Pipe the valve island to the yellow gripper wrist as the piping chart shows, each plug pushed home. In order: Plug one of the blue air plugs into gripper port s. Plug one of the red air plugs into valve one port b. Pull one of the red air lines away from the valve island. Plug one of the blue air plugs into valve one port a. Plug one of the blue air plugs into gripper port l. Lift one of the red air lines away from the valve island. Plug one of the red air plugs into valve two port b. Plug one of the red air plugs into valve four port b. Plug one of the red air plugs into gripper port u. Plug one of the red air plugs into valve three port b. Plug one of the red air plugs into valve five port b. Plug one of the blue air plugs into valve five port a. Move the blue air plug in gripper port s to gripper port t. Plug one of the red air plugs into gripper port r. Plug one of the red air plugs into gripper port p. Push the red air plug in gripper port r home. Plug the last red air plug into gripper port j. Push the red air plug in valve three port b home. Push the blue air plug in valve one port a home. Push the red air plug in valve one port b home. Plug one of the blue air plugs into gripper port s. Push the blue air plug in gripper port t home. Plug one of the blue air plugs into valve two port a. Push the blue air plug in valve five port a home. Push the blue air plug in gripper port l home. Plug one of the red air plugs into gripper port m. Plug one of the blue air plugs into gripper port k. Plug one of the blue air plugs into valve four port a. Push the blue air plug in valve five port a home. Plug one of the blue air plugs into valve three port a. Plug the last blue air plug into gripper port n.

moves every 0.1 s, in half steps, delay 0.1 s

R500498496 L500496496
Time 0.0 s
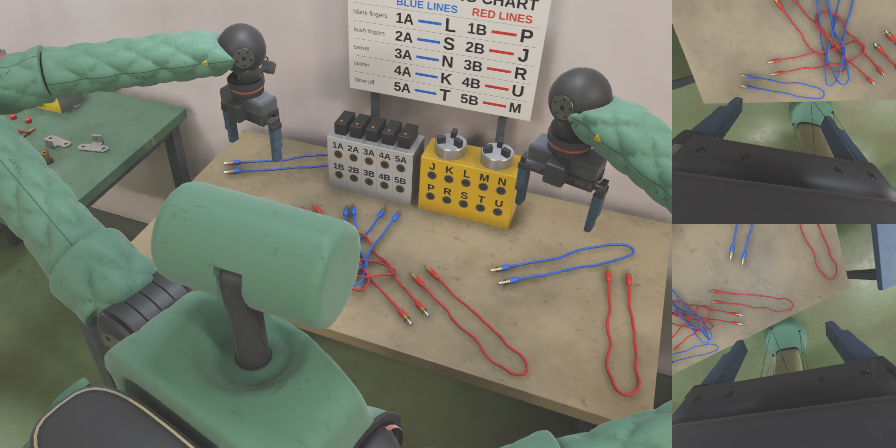C540 R582680465500600500578500438110e649661364 L450689532500600500578500438110e329638497

B500504500
B500513500
B500525500
R493496503 B500535500
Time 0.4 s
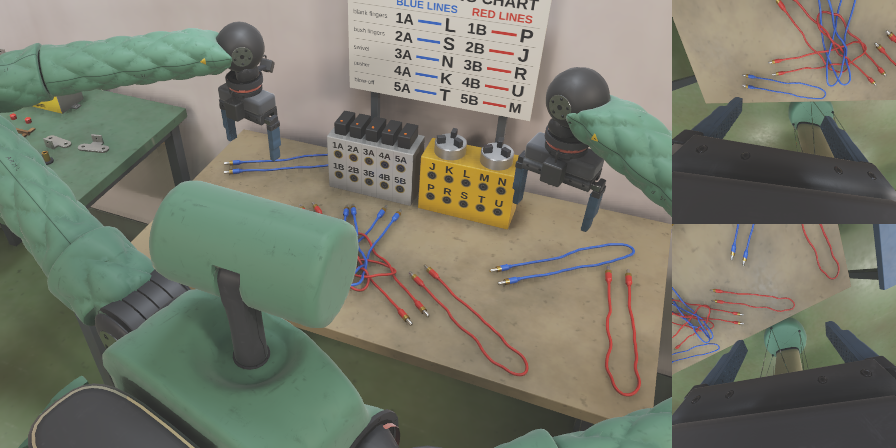C540 R579680467500600500578500438110e645661368 L448688534500600500578500438110e324639500

L489502505 B500543499
B500547500
B500545500
B500541500
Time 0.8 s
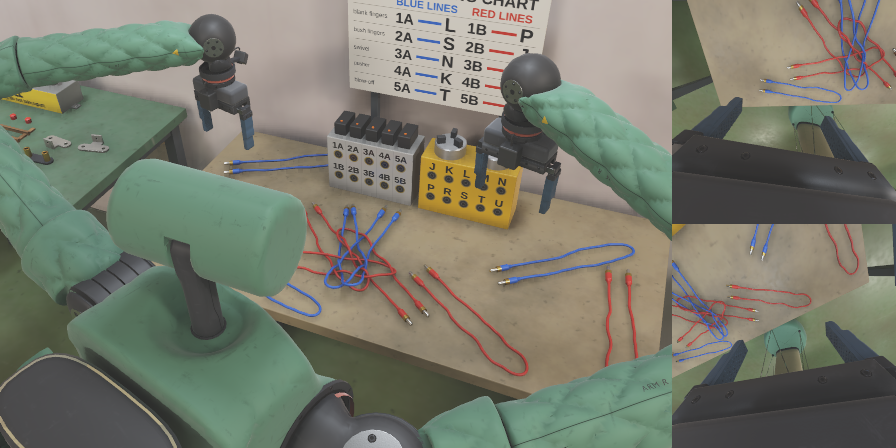C540 R561680481500600500578499438110e630661379 L430689548500600499578499438110e310639512

B500531500
B500520500
hold
hold
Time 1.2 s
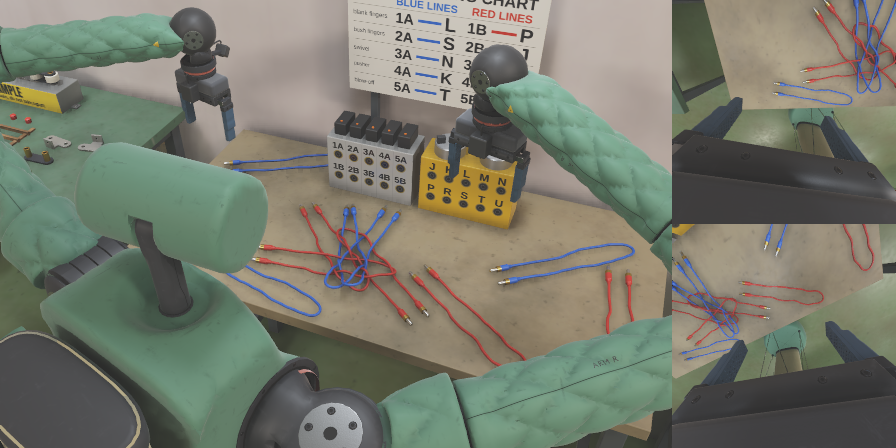C540 R557680485500600500578500438110e623662383 L425689552500600500578500438110e304637517

hold
hold
hold
hold
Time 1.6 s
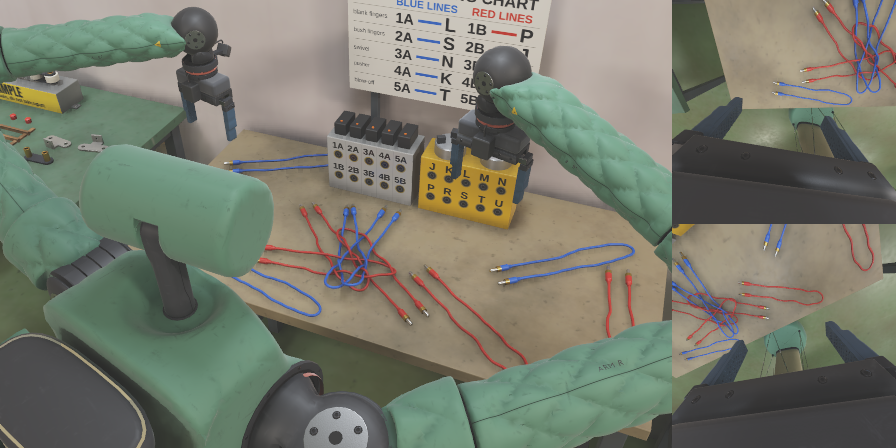C540 R557680485500600500578500438110e623661384 L425689552500600500578500438110e303639517

hold
hold
hold
hold
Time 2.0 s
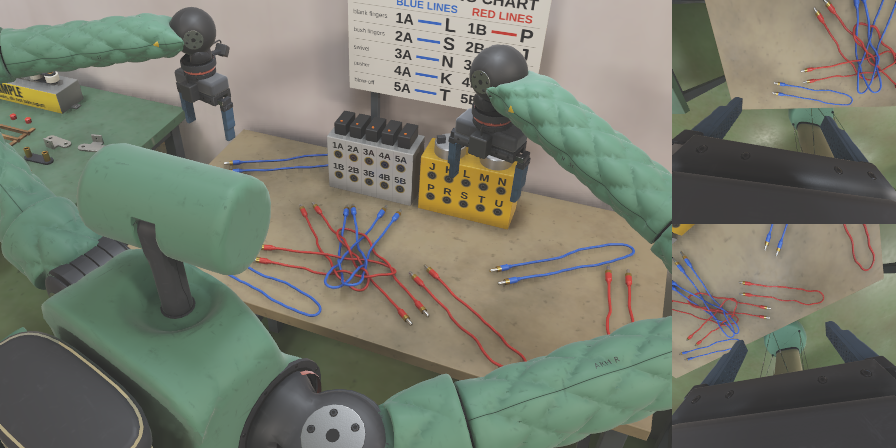C540 R557680485500600500578500438110e623661384 L425688552500600500578500438110e303638517

hold
hold
L500498496499498498500
L506500493497494495500
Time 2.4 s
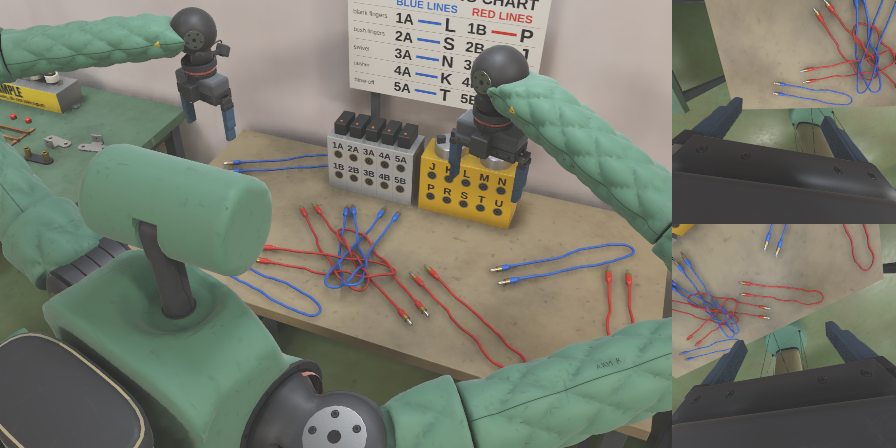C540 R557680485500600500578500438110e623661384 L425689552500600499579499438110e303639517

L509502491496490491500e503496501
L513502490495488489500
L515502489491484486500e501502502
L518506487490480483500e502508504
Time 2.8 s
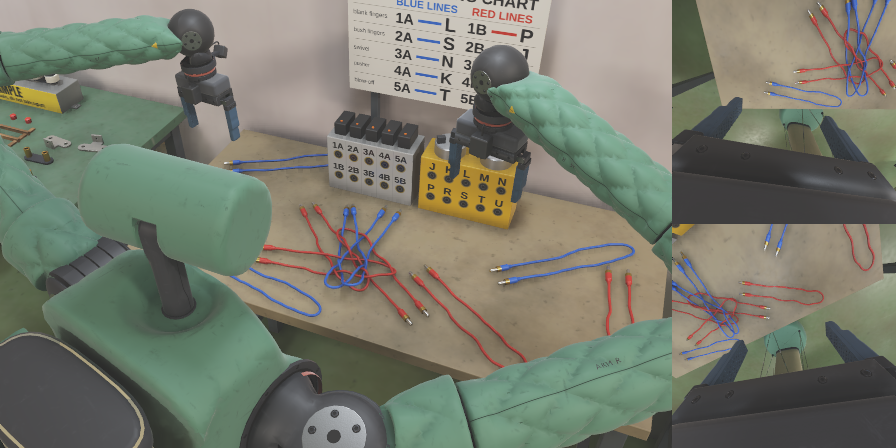C540 R557680485500600500578500438110e623661384 L428690550508600496583491446110e302641517

L523506487487476482500e497512504
L526504485485474478500e497516504
L533504485482470475500e495518503
L536500483478466473500e492522502
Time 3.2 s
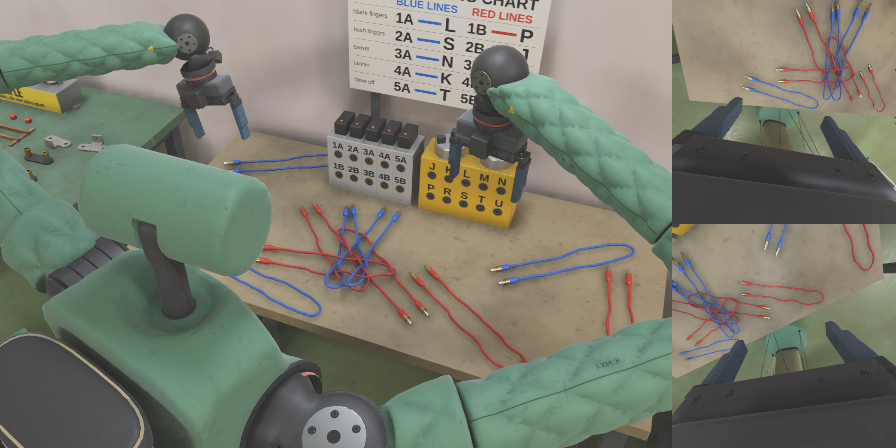C540 R557680485500600500578500438110e623661384 L434691548525596488589472464110e299646517

L538498482474462473500e494530505
L541494483469460472500e494532507
L546490485464458471500e494532507
L547484487461456470500e494536505
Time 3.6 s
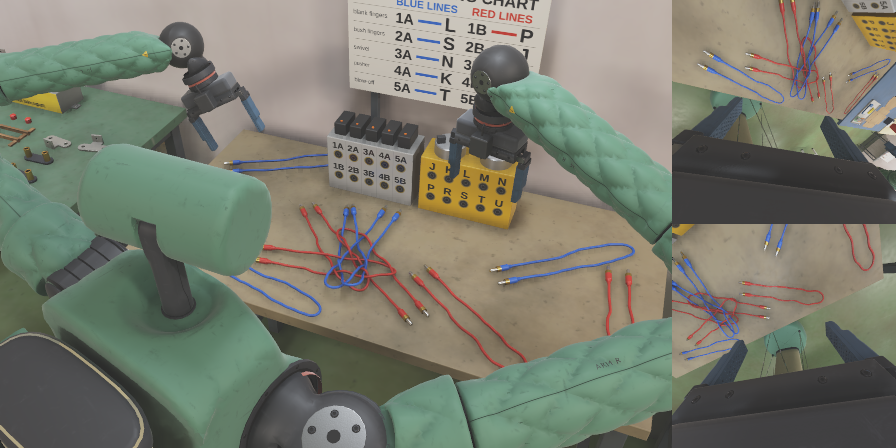C540 R557680485500600500578500438110e623661384 L442691546548585479587451498110e297654517

L550478490454452468500e492542506
L549474492450452468500e495546509
L551468496443452469500
L549464501439454469500
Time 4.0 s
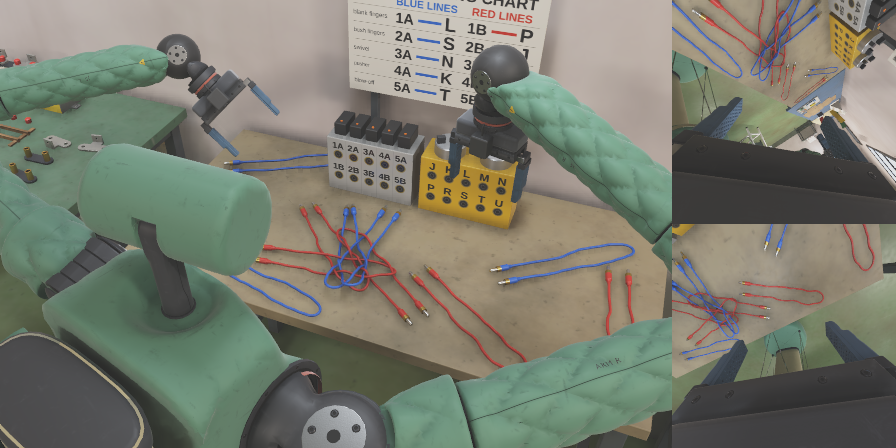C540 R557680485500600500578500438110e623661384 L453686545573562473567442546110e294662517

L548462508433454470500e501564517
L547460515426454470500e506572522
L545458521422456470500e509578524
L541456527418458470500e512578525
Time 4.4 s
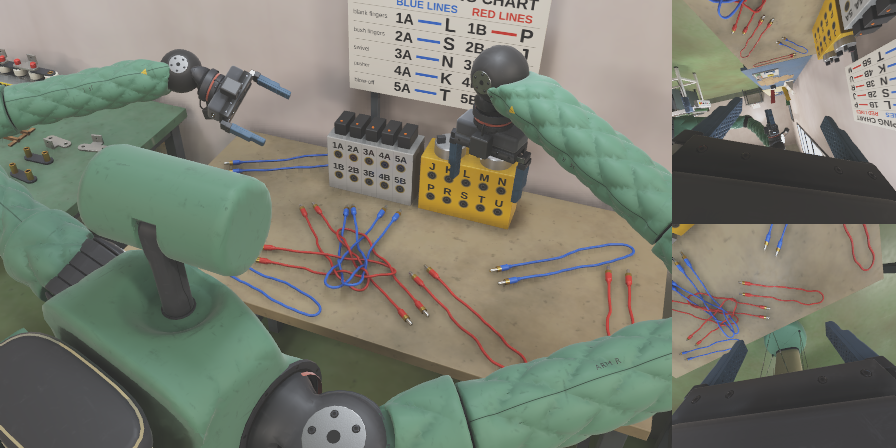C540 R557680485500600500578500438110e623661384 L464678549592531477533468589110e294673520

L540460534412460473500
L537466540408464473500
L536474547403466473500e527578534
L534480553400468472500e531576534
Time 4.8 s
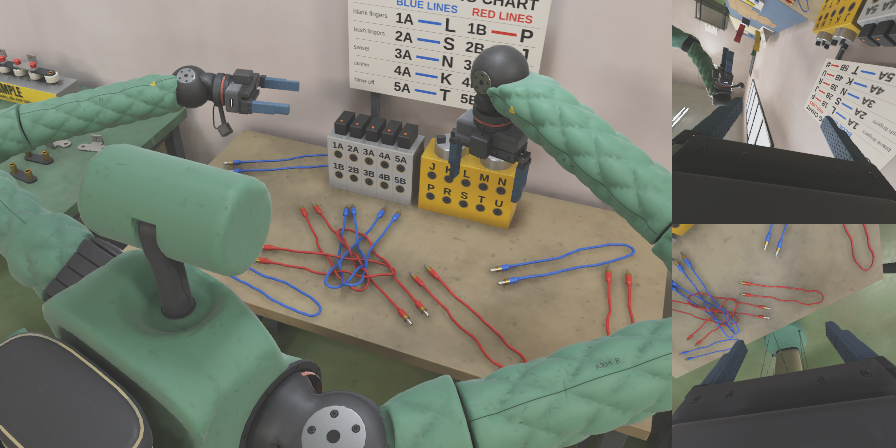C540 R557680485500600500578500438110e623661384 L472672558600501493506529595110e298686524

L534488553400472472500e537572536
L533502555396474472500
L534514555397476473500
L535526550400478474500
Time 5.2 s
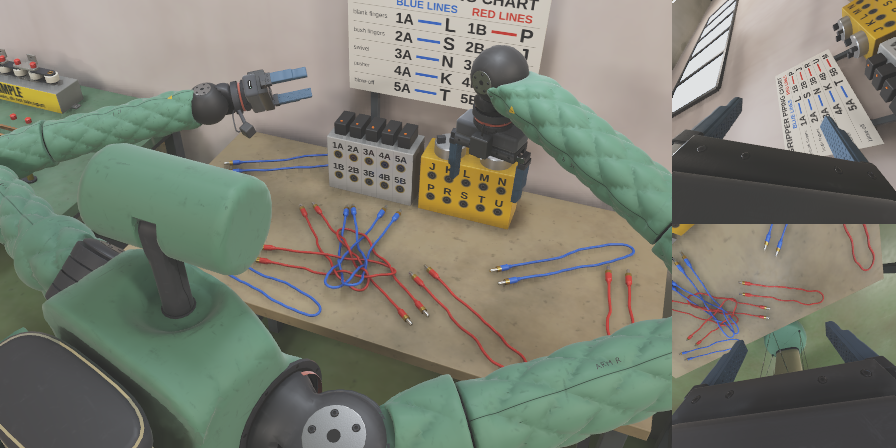C540 R557680485500600500578500438110e623661384 L479672571597485518504586552110e304698531

L539538546395478474500e553554542
L542548542395480474500e562548544
L547552533399480477500e563538545
L548558522404480479500e572534546
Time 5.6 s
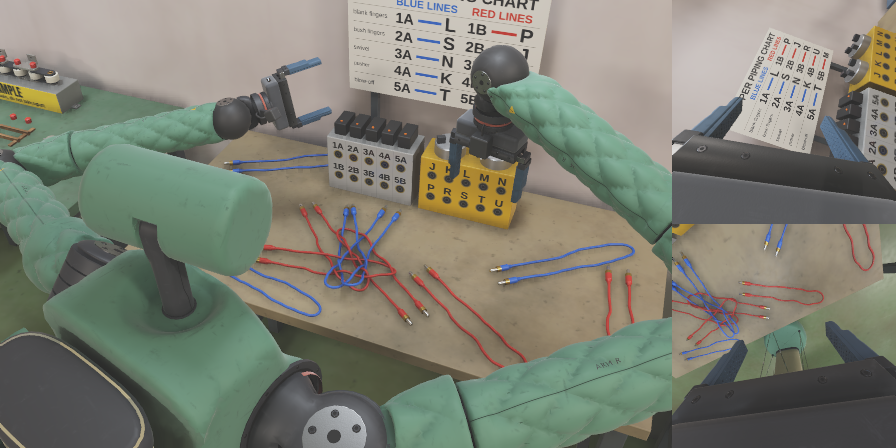C540 R557680485500600500578500438110e623661384 L488682580590491542519596481110e315706538

L551562509407478482500e578530547
L552560498414478485500e575526547
L552556489420480489500e581516546
L552554480426480493500e580514544
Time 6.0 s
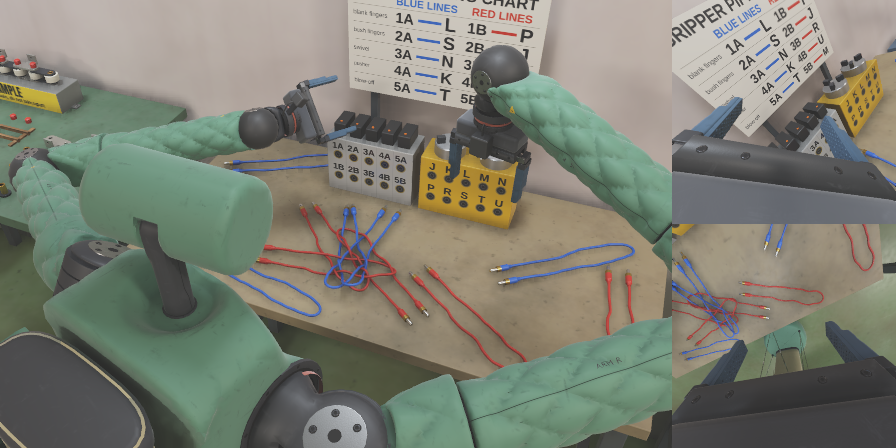C540 R557680485500600500578500438110e623661384 L499695581583512555536563431110e329711547

L552552469429480496500e582506543
L548550462436478499500e586502541
L544546457441478501500e584498538
L541542450444478504500e583492536
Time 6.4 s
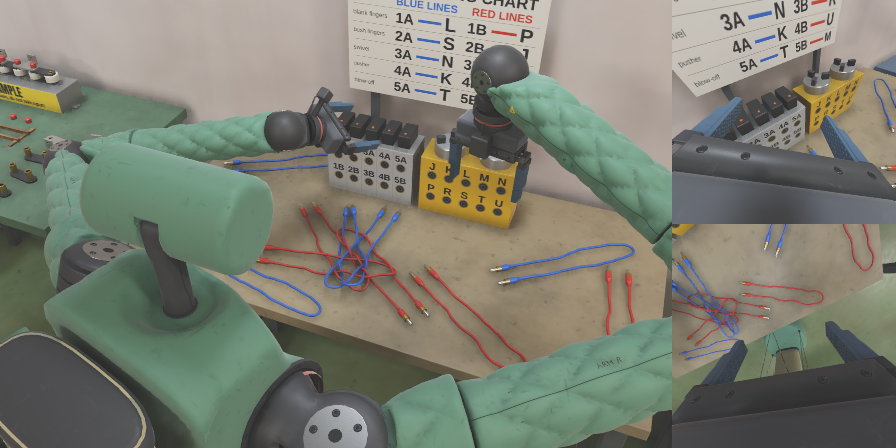C540 R557680485500600500578500438110e623661384 L509707575575537555550524417110e345711555

L533538449451478508500e582486532
L529534444454478511500e581482531
L521532446461478512500e576478526
L516528444464478513500e573478523
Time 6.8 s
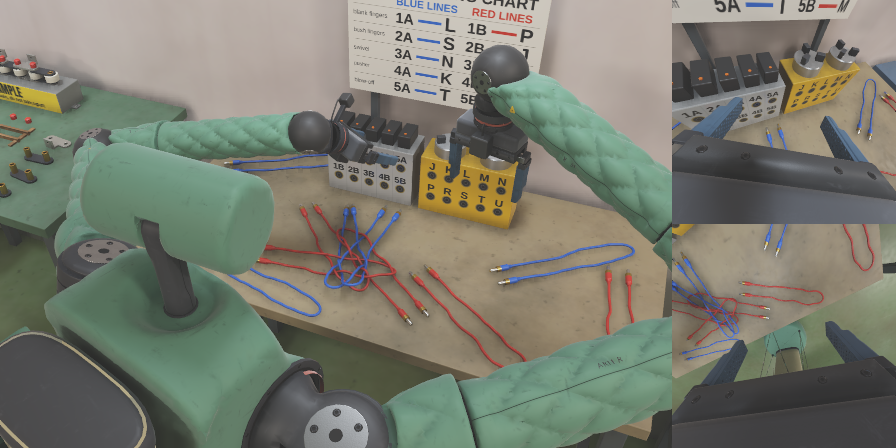C540 R557680485500600500578500438110e623661384 L516716563561561550564498423110e360706561

L512524446469478514500e567480521
L507520448474478515500e570474518
L504516452478478515500e565474516
L499512456480480514500e559474512
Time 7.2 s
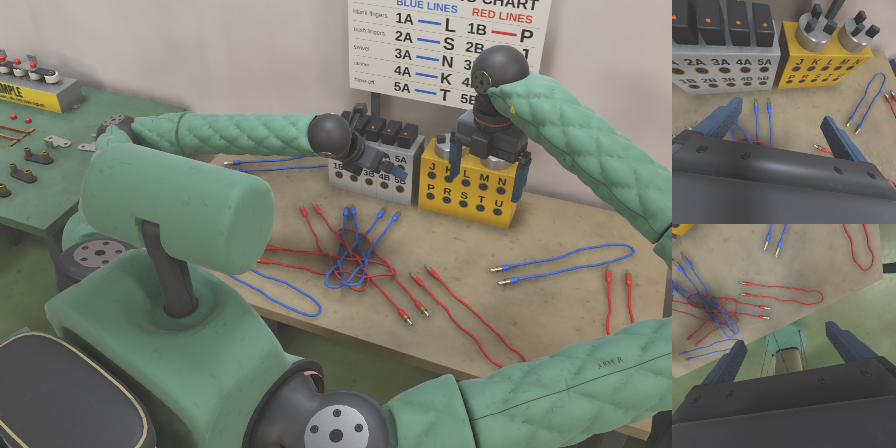C540 R557680485500600500578500438110e623661384 L517720554549574546575492434110e372701565

L496508460483480515500e552478511
L494508463487482515500e553478508
L493504466489484514500e545480507
L491502471493484512500e538482506
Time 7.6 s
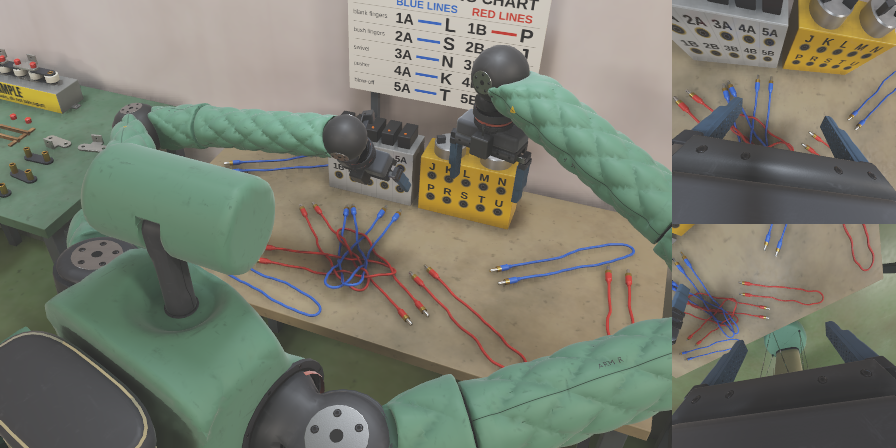C540 R557680485500600500578500438110e623661384 L516723546535583544584494445110e381695567

L493500475494486511500e536482505
L493500477496488511500e531486505
L491498482497490508500e528492502
L493498486496492506500e519494502
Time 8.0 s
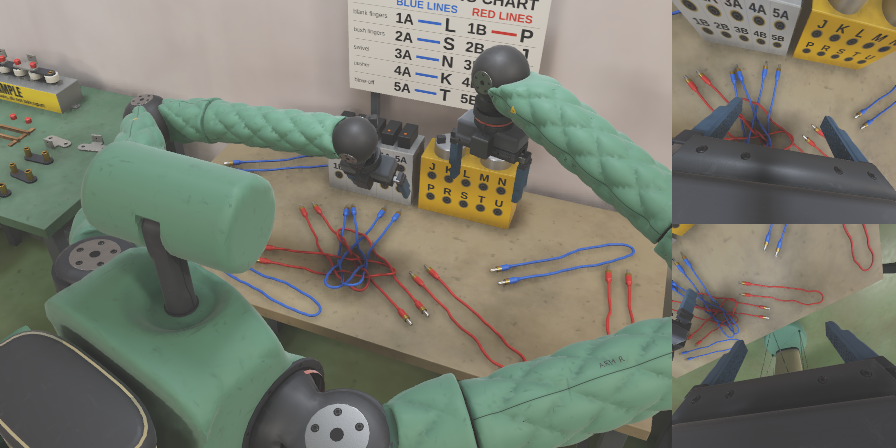C540 R557680485500600500578500438110e623661384 L515723542525586544589498453110e387691568

L495496489498494505500e517496503
Le512492501
L497502495
L499492498
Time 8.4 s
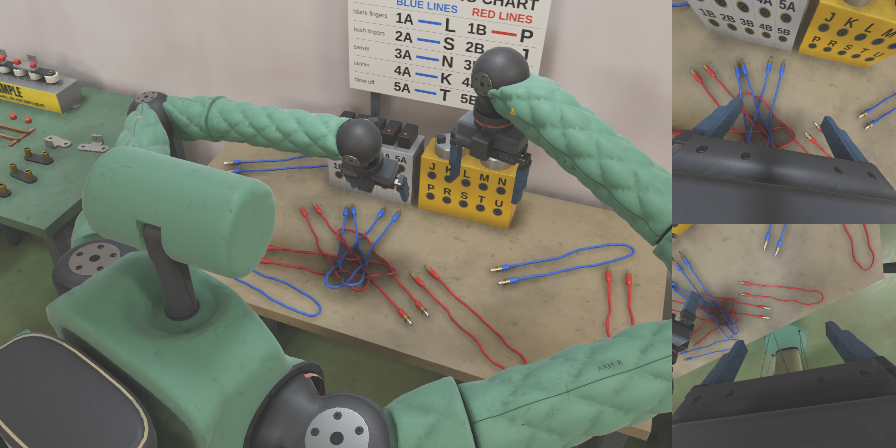C540 R557680485500600500578500438110e623661384 L515723541522587544590500456110e389689568

hold
hold
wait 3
L496494497
hold
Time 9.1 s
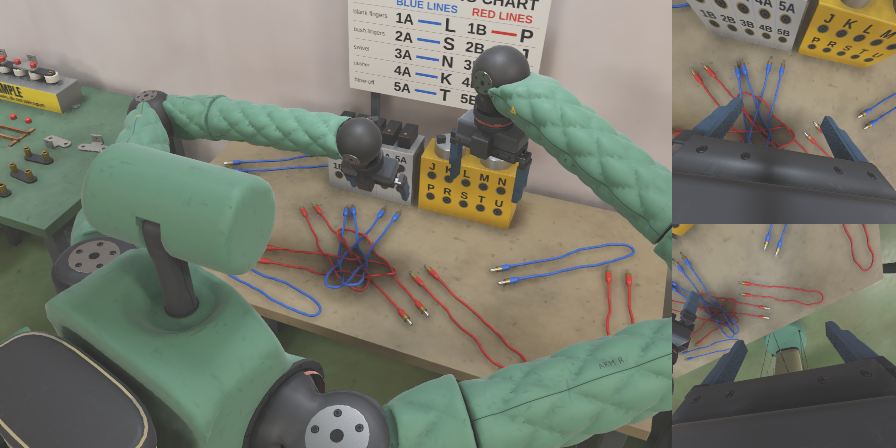C540 R557680485500600500578500438110e623661384 L514723541522587544590500456110e389689568

hold
hold
L506512513500500500460
L514530529500500500460
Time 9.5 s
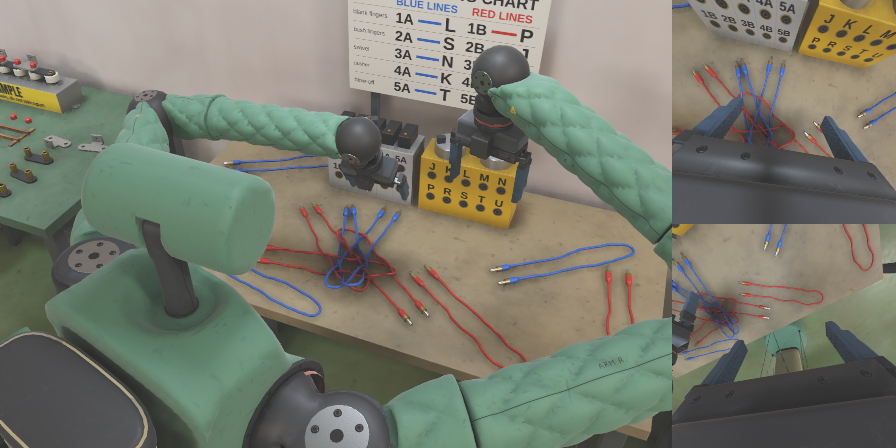C540 R557680484500600500578500438110e623661384 L515723542522587544590500456110e389690568

L522552552500500500460
L529566566500500500460
L533574575500500500460e508538498
L535580579500500500475e514538498
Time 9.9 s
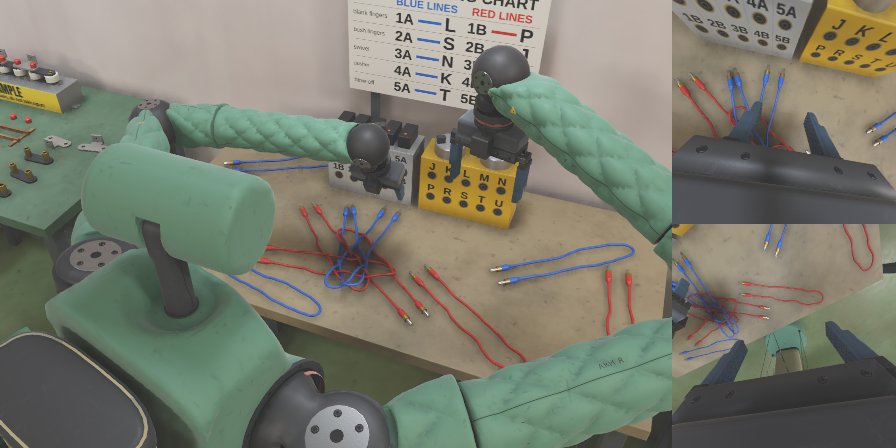C540 R557680485500600500578500438110e623661384 L522739557521588543590500456035e389696568

L531580571e514538498
L526582561e516540497
L515570537
L506552513
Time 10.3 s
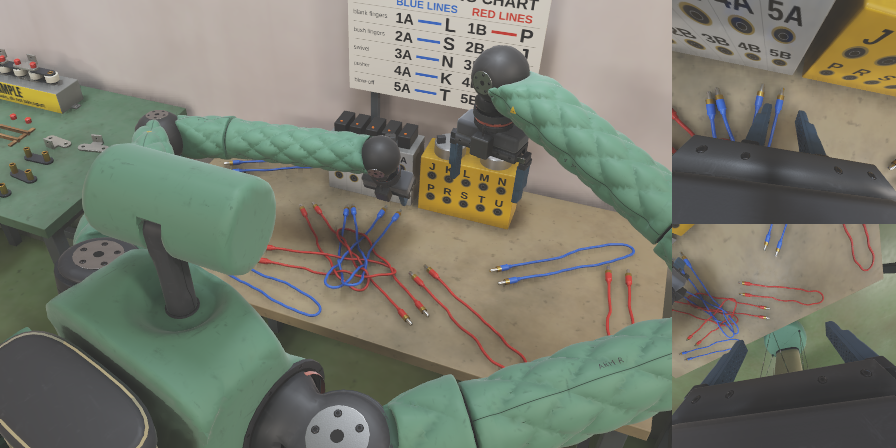C540 R557680485500600500578500438110e623661384 L526754568521588543590500456035e390703567

L502528499
L501510497
hold
hold
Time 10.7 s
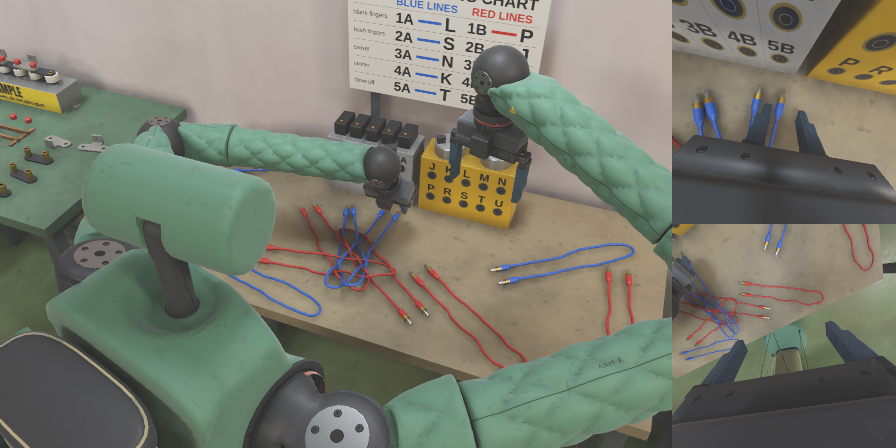C540 R557680485500600500578500438110e623661384 L526758568521588544590500456035e390706567

hold
L499512507496502502500
L498526514493506503500
L497530512493504503500
L498520505496502502500
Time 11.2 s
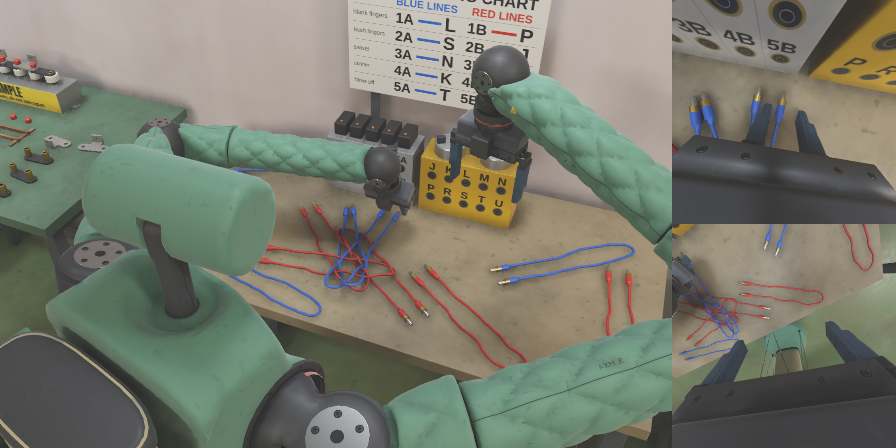C540 R557680485500600500578500438110e623661384 L526762570521589540589500454035e390707567

L500516500
L499514498e511506499
L499514498
L500512500
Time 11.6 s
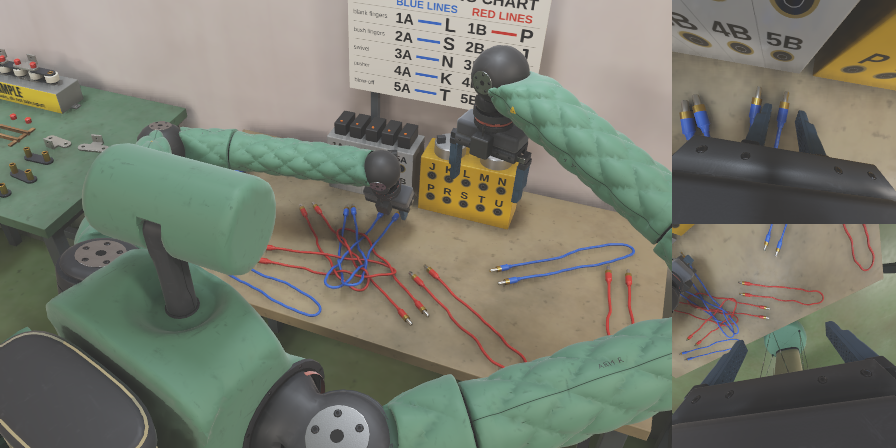C540 R557680485500600500578500438110e623661384 L526766571520590539589500453035e390708566

L499510498
hold
hold
hold
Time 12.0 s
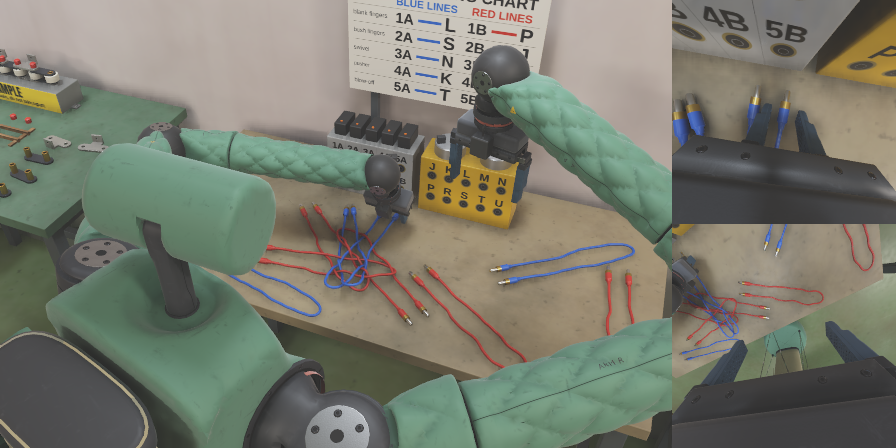C540 R557680485500600500578500438110e623661384 L526768571520590539589500453035e390709566

L500498500500500500466
hold
hold
L499498498
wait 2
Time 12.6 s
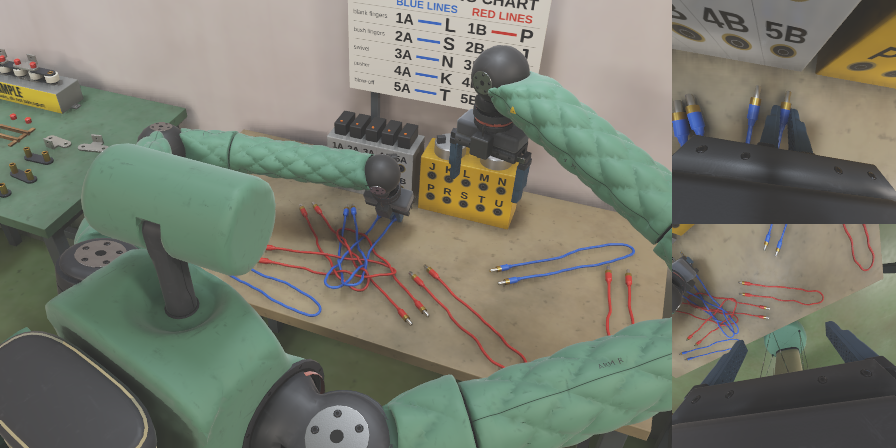C540 R557680485500600500578500438110e623661384 L526768571520590539589500453013e390709566

hold
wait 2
L497472495
L500444491
L520428477502498499500
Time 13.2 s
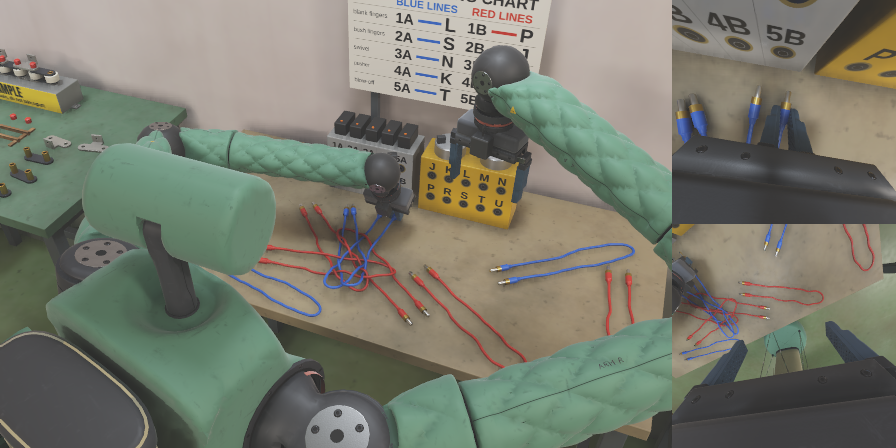C540 R557680485500600500578500438110e623661384 L527761570521590539589500454013e390707567

L545438463502496499500e562482504
L577456448504496498500e602486501
L602472439505494497500e625502494
L611484435507492497500e635510487
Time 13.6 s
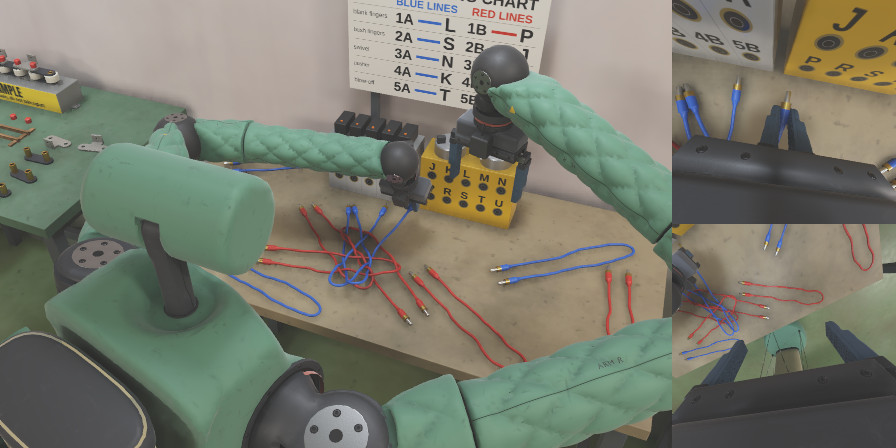C540 R557680485500600500578500438110e623661384 L541754561520589542590500456012e407704567

L603488442507492497500e628506482
L582500472507496497500
L561512502
L539524526501498497500
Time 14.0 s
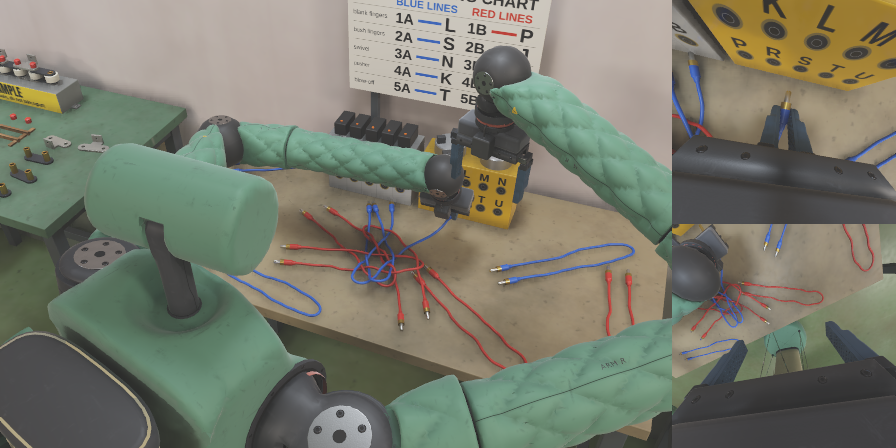C540 R558680484500600500578500438110e623661384 L560754555520586546592501460013e427705564

L521524536
L511516528
L503504512
hold
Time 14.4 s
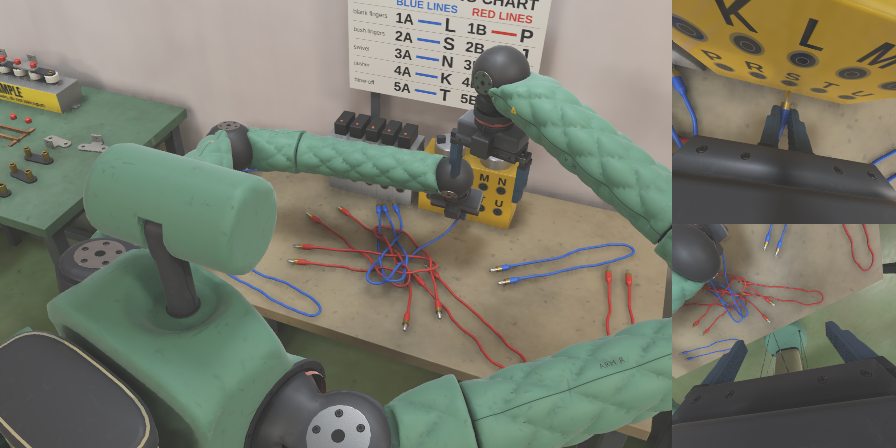C540 R557680485500600500578500438110e623661384 L563758560520586546592500460013e429707563

hold
hold
hold
hold
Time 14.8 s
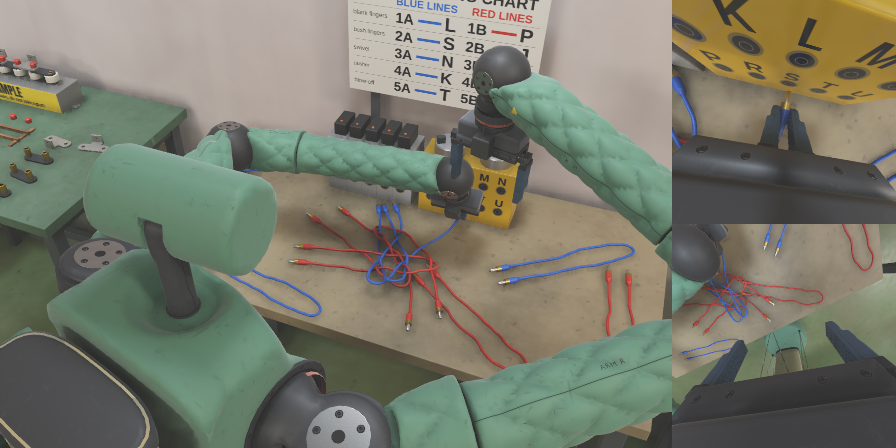C540 R557680484500600500578500438110e623661384 L563758560520586547592500460013e429707563

hold
L496496500
hold
hold
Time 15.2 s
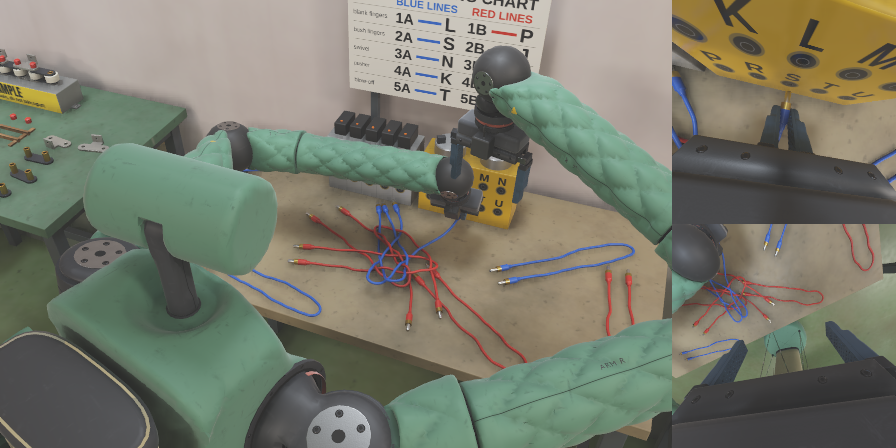C540 R557680484500600500578500438110e623661384 L563758560520586547592500460013e429707563

L498498501
hold
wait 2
L498496501
L498494505
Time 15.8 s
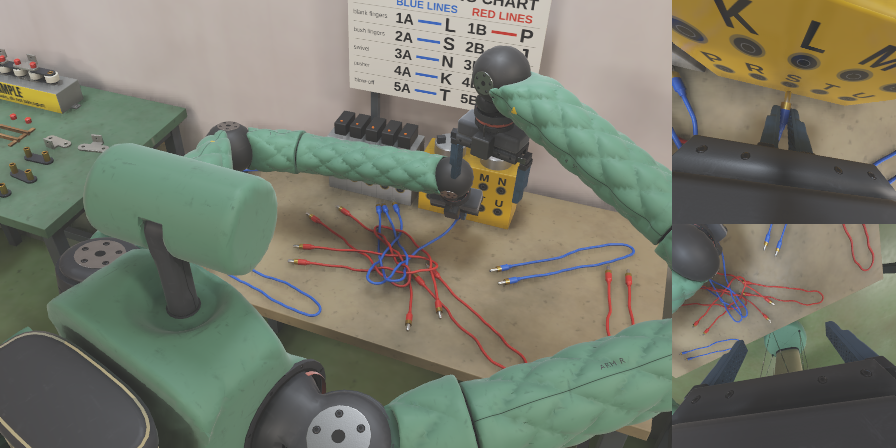C540 R557680484500600500578500438110e623661384 L563758560520586547592500460012e429708563

L500494509
L501496511
L502496510
L502496510e510498498
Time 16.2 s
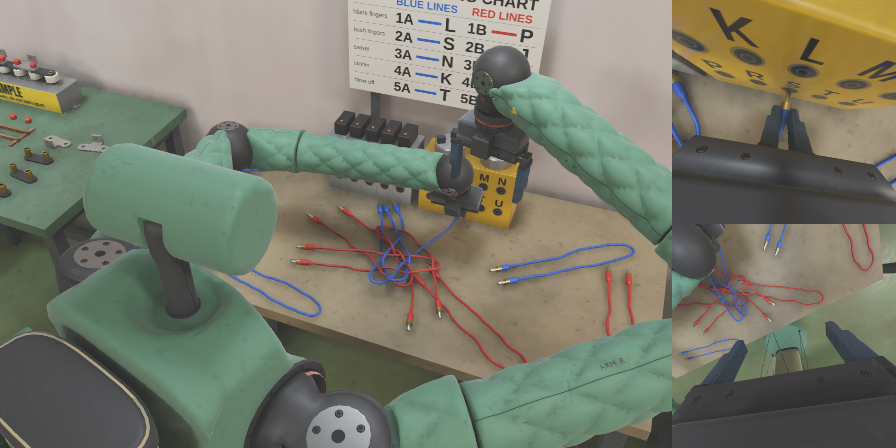C540 R557680484500600500578500438110e623661384 L564758562520586547592500460012e429707563

L503496507
L502496508
L502498510
L504498514
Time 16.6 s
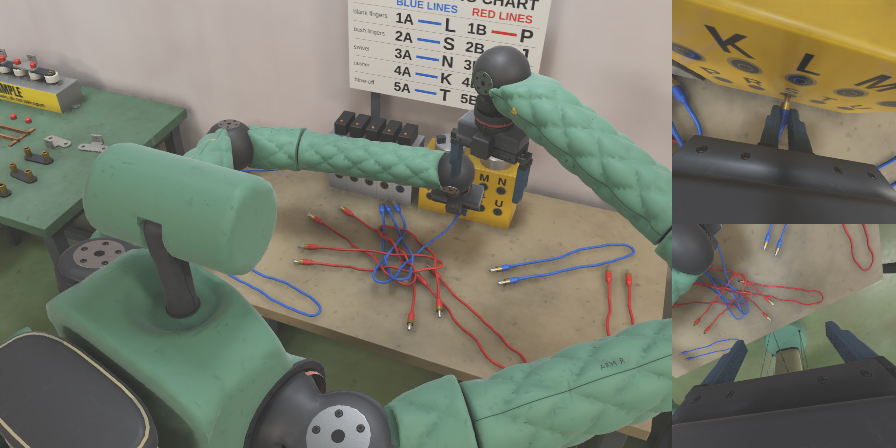C540 R557680484500600500578500438110e623661384 L564758564520586546592500460012e429706563

L504498514
L504498514
L505498515
L506498517
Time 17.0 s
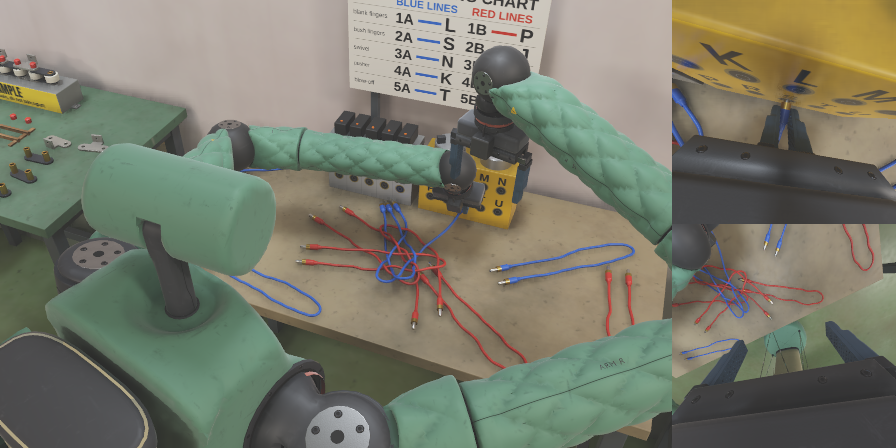C540 R557680484500600500578500438110e623661384 L565758566520587546592500461012e430706563

L504498514
hold
hold
L500498504
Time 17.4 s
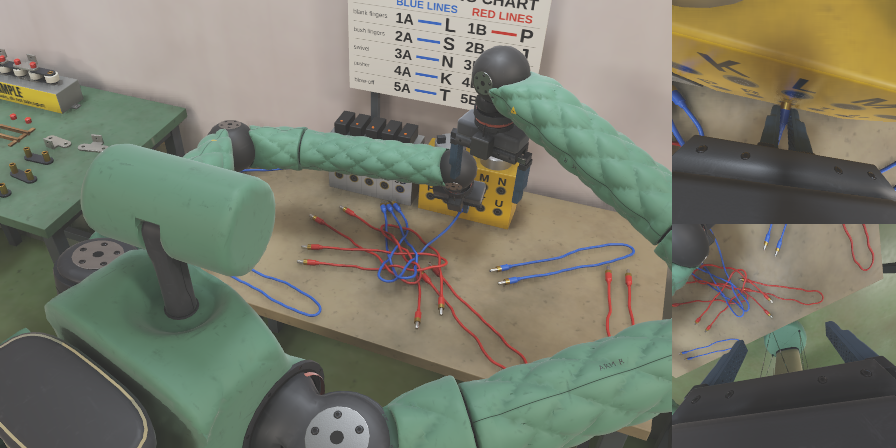C540 R557680484500600500578500438110e623661384 L565758566519587546592500460012e430706563

L496498497
L496498495
hold
hold
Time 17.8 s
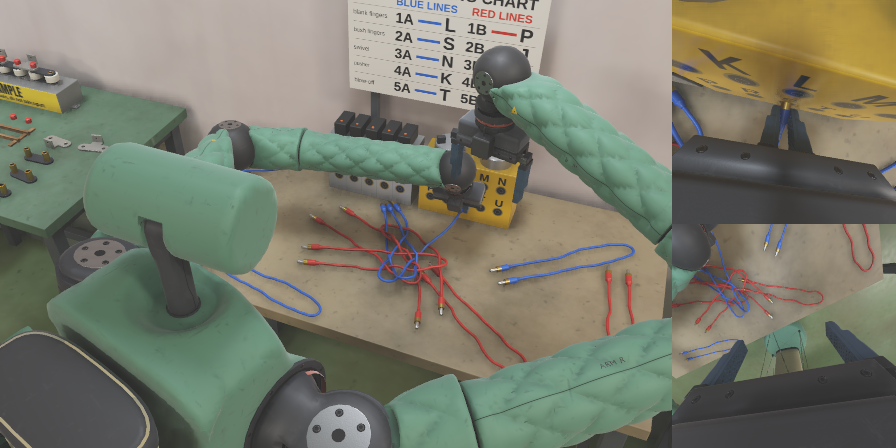C540 R558680485500600500578500438110e623661384 L565758566520586547592500460012e430707563

L496496497498502501515
hold
hold
hold
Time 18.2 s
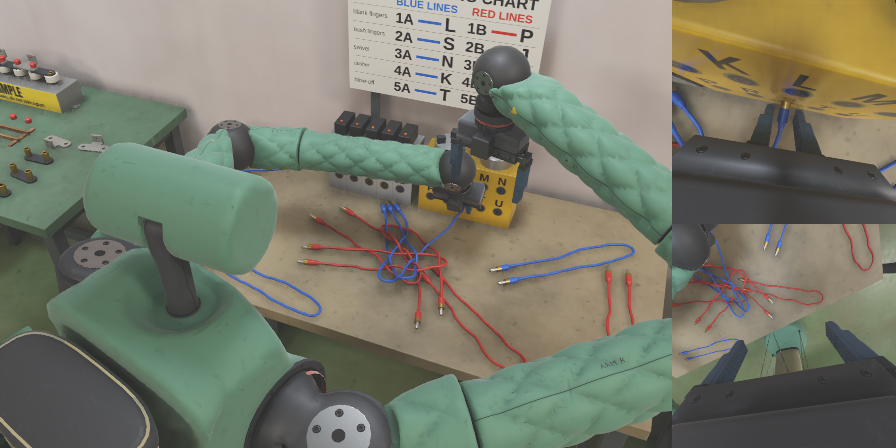C540 R557680484500600500578500438110e623661384 L565758565520586546591500460027e430707563

L496494497
L491476486
L483454477500498500507e501486502
L466448480500488500500e495478504
L446454488500476500500
